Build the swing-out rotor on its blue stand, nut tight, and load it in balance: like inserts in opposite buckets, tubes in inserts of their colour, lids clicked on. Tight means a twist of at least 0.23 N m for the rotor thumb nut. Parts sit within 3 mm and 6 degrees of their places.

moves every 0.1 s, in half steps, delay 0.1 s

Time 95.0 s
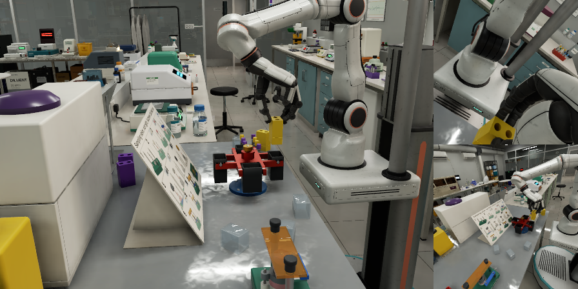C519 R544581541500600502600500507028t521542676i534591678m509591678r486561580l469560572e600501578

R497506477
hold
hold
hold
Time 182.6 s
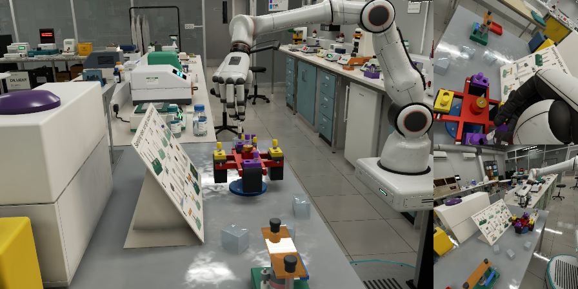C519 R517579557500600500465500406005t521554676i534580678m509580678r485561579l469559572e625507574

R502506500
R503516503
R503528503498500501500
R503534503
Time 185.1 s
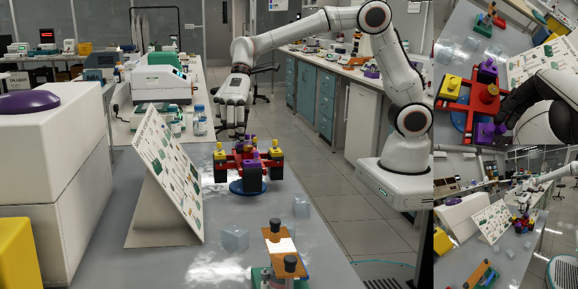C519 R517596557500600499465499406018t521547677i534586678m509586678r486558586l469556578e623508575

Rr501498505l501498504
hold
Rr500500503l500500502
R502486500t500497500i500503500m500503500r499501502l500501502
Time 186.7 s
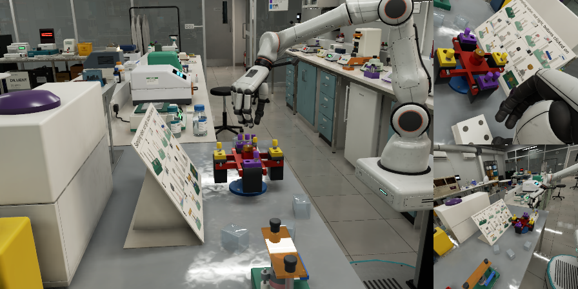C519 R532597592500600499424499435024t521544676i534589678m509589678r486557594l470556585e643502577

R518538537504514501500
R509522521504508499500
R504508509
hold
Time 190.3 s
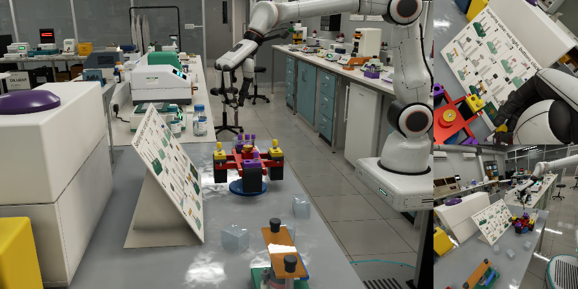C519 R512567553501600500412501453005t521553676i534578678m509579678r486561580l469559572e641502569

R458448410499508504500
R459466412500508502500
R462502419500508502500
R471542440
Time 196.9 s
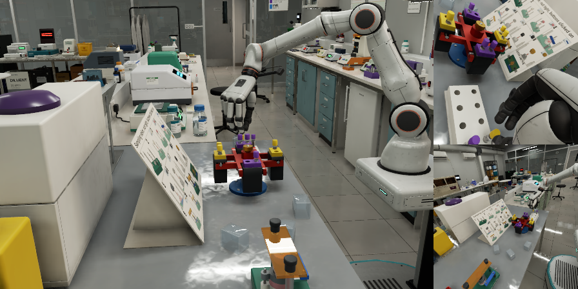C519 R522607607500600500437500422017t521547676i533584679m509586678r486557594l470555585e624510589

R502522499i500495500m500495500
R502514500t500504500i500496500m500495500
Rt500499500i500495500m501500500
Rt500504499i500499499m500499499r500500499l500500499
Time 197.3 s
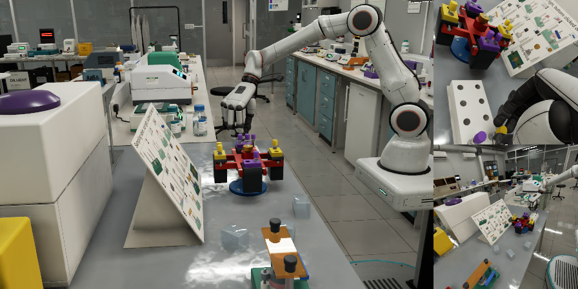C519 R522612607500600500437500422008t521550677i534579678m509580678r486557594l470555585e623511590

Rt501509497i499498498m500497498r500500496l501501497
Rl501501496
Ri499497499r500500496l501501496
Ri499496499m500496498r500500496l501501496
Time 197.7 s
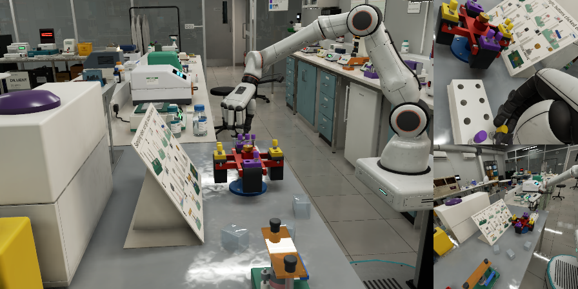C519 R522612607500600500437500422006t522552676i534579677m509580678r486557590l470556582e623511590

R502496499r500500496
R502494499r500501496l500501497
R502490500i499496499r499501496l500501497
R500472500
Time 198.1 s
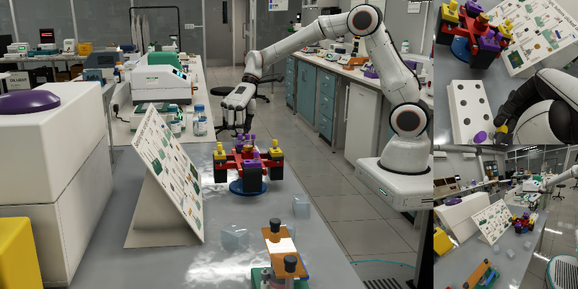C519 R522612607500600500437500422006t522552676i533578678m509580677r486558586l470557577e623511589

R502448499r499501496l500501497
R505420489
R508402477500502500500r500502497l500501498
R516408452500504500500t501509497i499495498m499495498
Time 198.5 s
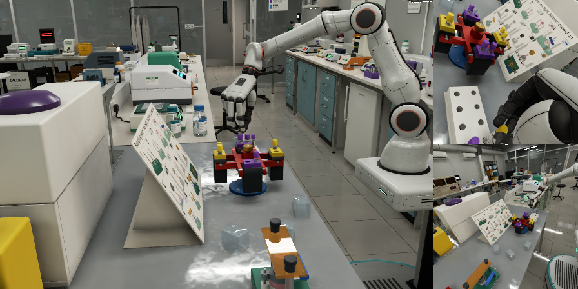C519 R522602607500600500437500422006t522552676i533578678m509580677r486559581l469559574e626509588

R523420429500506500500t501510497r500502499
R527436412500506498500l500500499
R531444405500506498500t501510497m500495498
R532450403500508500500
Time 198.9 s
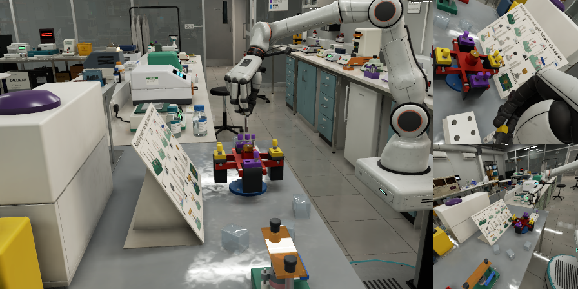C519 R526584593500600500434500425005t522552676i533578678m508580677r486561580l469559573e637504579

R531448405498508500500
R530448402498508500500
R529450404498506500500
R532450403498506500500
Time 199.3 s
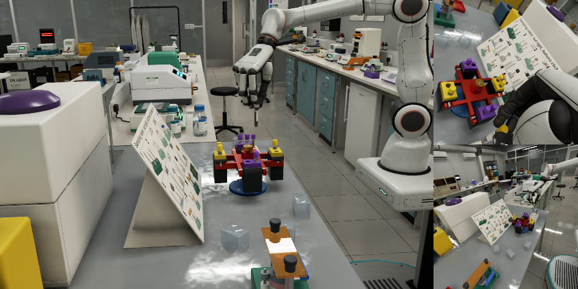C519 R533574572500600501429501429005t522552676i533578677m508580677r486561579l468559572e652500571

R531450405498508500500
R529448404498508500500
R529454404498506500500
R528484410498506501500
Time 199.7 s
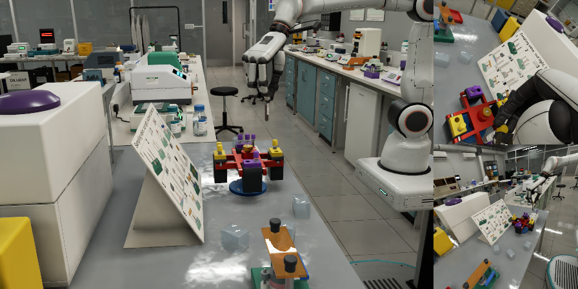C519 R539563551500600501425501434005t522552676i533578678m508580677r486561579l468559572e663500568

R526518420498506501500
R518560451498504500500
R509586481
R502584499
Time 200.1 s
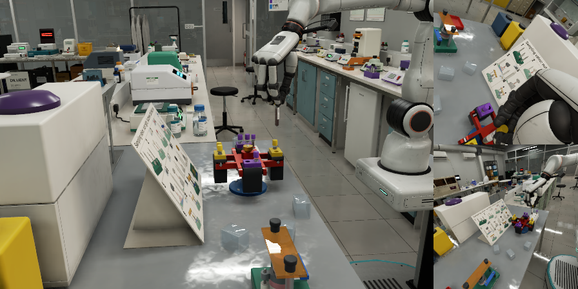C519 R544568534500600501422501437005t522552676i533578678m508580677r486561579l468559572e669500570

R499560504
R501532504
R501510502
hold
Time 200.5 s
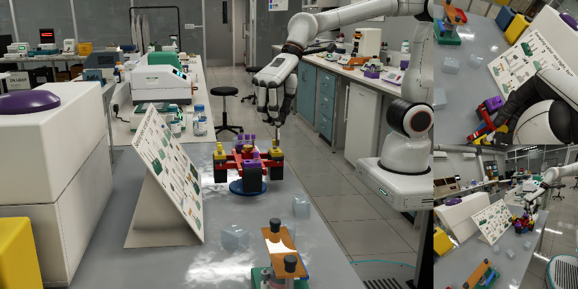C519 R544579534501600500423501437005t522552676i533578678m508580677r486561579l468559572e668500569

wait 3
R500500502
hold
R500500502
hold
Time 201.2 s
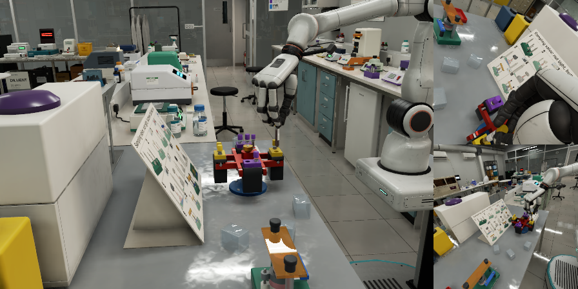C519 R544579534500600500423500437005t522552676i533578678m508580677r486561579l468559572e668500569

hold
R501504502497500503500
R503512505496500507500
R505518505
R503522503498500501500
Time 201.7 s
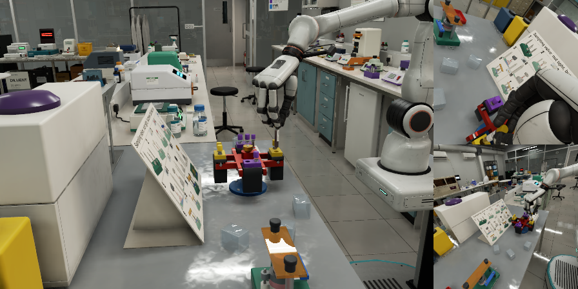C519 R544581534498600499423497437005t522552676i533578678m508580677r486561579l468559572e669500569

R500530500t500510497i499495498
R500542502
R502548500
R500546500
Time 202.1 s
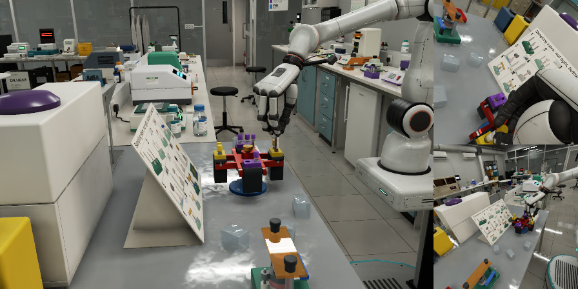C519 R544589534497600498423496437005t521552676i534577677m508580677r486561579l468559572e667500569

R500536500
R501526502
R501512502
R501502502
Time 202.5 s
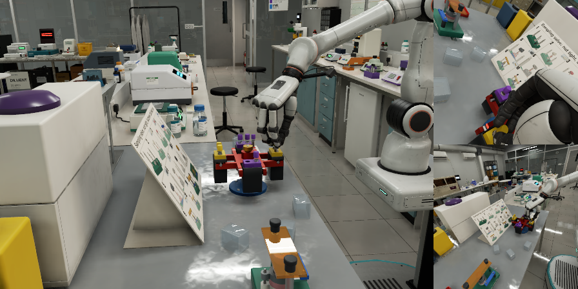C519 R544596534497600498423496437005t521552676i534577677m508580677r486561579l468559572e665500569

hold
hold
R500498500t500507498i499497499m500496498
Rt500502500i500499500m500499500
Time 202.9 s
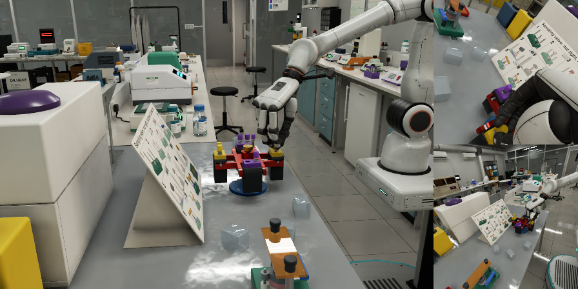C519 R544596534497600498423496437005t521552676i534577677m508580678r486561579l468559572e665500569

Rt500499500i500501500m500501500
Rt500499500i500501500m500501500
Rt500498500i500502500m500502500
Rt500498500i500502500m500502500
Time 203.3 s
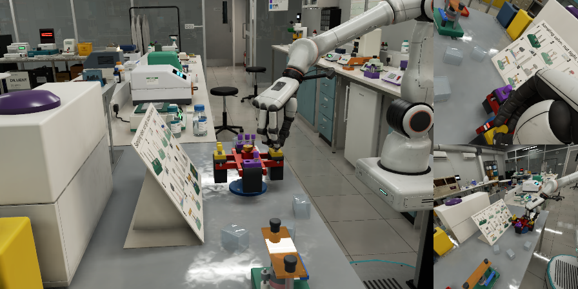C519 R544596534497600498423496437008t521551676i534579678m509581678r486561579l468559572e665500569

Rt500498500i500503500m500503500
Ri500504500m500503500r500499502l500499502
Ri500504500r500496505
Rt500499500i500503500r500497509l501497507
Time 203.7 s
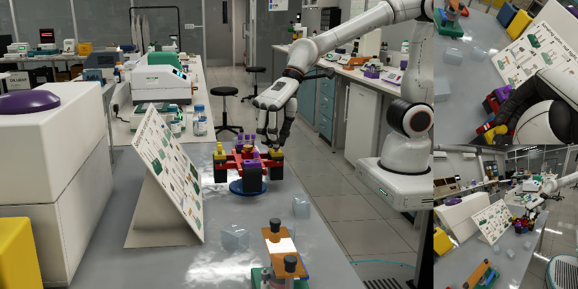C519 R544596534497600498423496437015t521548676i534583678m509585678r486560581l468559573e665500569

R501490502t500496501i500505501m500504500r500499506l501499504
R501470502r500500504l501498507
R501444504t500497500i500503500r500500503l501499506
R498422516r500500503
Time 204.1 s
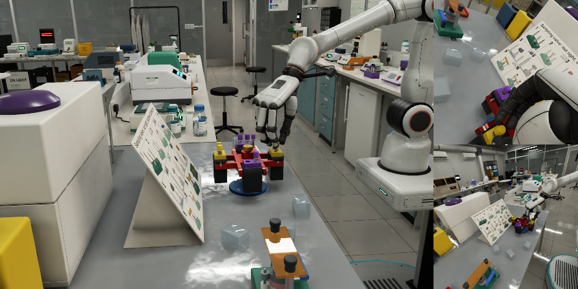C519 R544594534497600497423496437022t521545677i534588678m509588678r486558588l469556579e666500569

R495424538r500500503
R489462571500502498500r500500503l501500501
R485502595
R485526603501502496500
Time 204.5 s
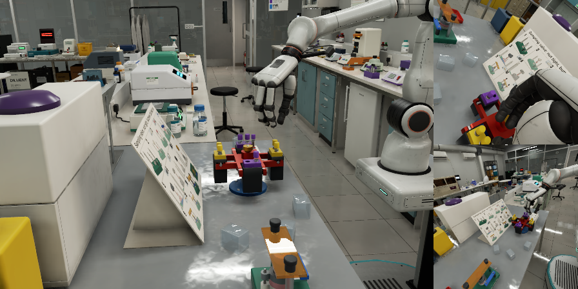C519 R543580542496600498422496437024t521544676i534589678m509589678r486557592l470555584e669500569

R485534605
R485538603502502499500
R485538603504504499500
R485536603
